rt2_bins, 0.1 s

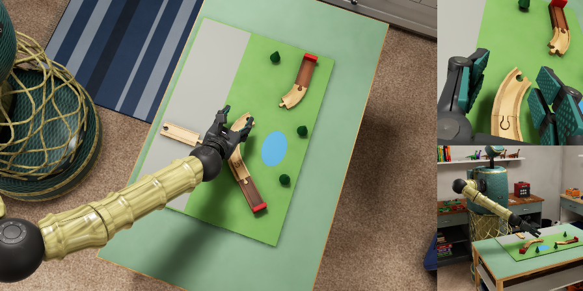R 838 -42 79, 23 77 -60, 96 -28 1, 60. Camera 840 -532 1409, -2 29 -96, 98 21 4

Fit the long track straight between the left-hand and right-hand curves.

0 121 125 129 116 129 147 118
